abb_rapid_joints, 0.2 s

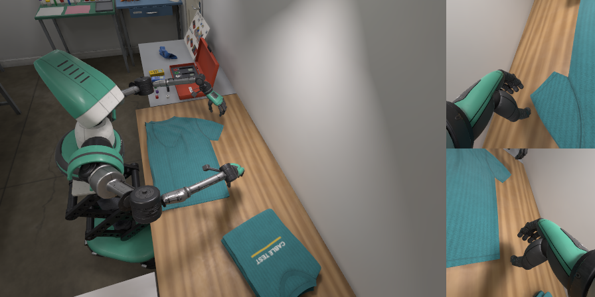R joints -55 124 54 83 131 -47 -48, 601 -273 122, 4 -2 -100, 57 82 1, 47, tips 15 16 125, 21 78 125, 4 78 125, -12 78 122, -27 80 109. L joints 84 42 -63 68 86 -65 -29, 675 225 123, 7 5 -100, -68 73 -1, 49, tips 15 -15 125, 21 -78 126, 4 -79 125, -12 -80 122, -27 -82 110. Torso joints 203. Base. Camera 321 -899 1100, 23 63 -74, 95 -31 4
T_ROB_R: MoveAbsJ [-54.8,123.9,53.9,82.7,131.5,-47.0,-47.9], vmax, fine, tool0;
T_ROB_R: g_MoveTo 47.3;
T_ROB_R: Set_thumb [15.4,15.7,124.8];
T_ROB_R: Set_index [21.4,77.9,125.5];
T_ROB_R: Set_middle [4.5,78.0,125.3];
T_ROB_R: Set_ring [-12.4,78.4,121.8];
T_ROB_R: Set_little [-27.1,80.3,109.4];
T_ROB_L: MoveAbsJ [84.5,41.7,-62.9,67.8,85.5,-64.9,-28.5], vmax, fine, tool0;
T_ROB_L: g_MoveTo 49.0;
T_ROB_L: Set_thumb [14.8,-14.6,124.5];
T_ROB_L: Set_index [21.2,-78.3,125.6];
T_ROB_L: Set_middle [4.0,-78.9,125.4];
T_ROB_L: Set_ring [-12.4,-79.7,121.7];
T_ROB_L: Set_little [-27.2,-81.5,109.6];
Set_torso [202.7];
Set_base [0.0,0.0,0.0];

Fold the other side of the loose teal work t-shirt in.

T_ROB_R: MoveAbsJ [-57.6,124.8,55.0,80.7,135.7,-49.4,-57.6], vmax, fine, tool0;
T_ROB_R: g_MoveTo 46.6;
T_ROB_R: Set_thumb [15.4,16.4,124.8];
T_ROB_R: Set_index [21.4,77.7,125.5];
T_ROB_R: Set_middle [4.5,78.8,125.3];
T_ROB_R: Set_ring [-12.5,78.2,121.7];
T_ROB_R: Set_little [-27.0,80.3,109.4];
T_ROB_L: MoveAbsJ [83.3,40.0,-62.2,64.4,88.4,-65.3,-37.5], vmax, fine, tool0;
T_ROB_L: g_MoveTo 48.5;
T_ROB_L: Set_thumb [14.7,-14.9,124.5];
T_ROB_L: Set_index [21.2,-78.8,125.6];
T_ROB_L: Set_middle [3.9,-78.5,125.4];
T_ROB_L: Set_ring [-12.4,-79.5,121.7];
T_ROB_L: Set_little [-27.2,-80.5,109.6];
Set_torso [201.8];
Set_base [-0.1,0.0,0.0];
